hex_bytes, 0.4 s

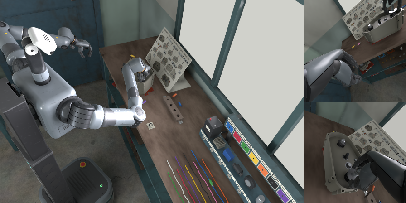R -8 1167 1249, 0 100 1, 45 -1 89, 35, tips 17 17 124, 26 69 125, 6 67 125, -14 42 56. L -401 1130 1411, 1 100 0, -82 1 -57, 22, tips 17 -27 124, 25 -66 124, 6 -66 125, -13 -40 66. Base. Camera 1303, 4 75 66, 100 -5 0

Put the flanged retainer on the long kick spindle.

80080080080080080092F7FD79E807801849808800846809800800800800800800800800800C32800800800800800800800800800800800800800800800
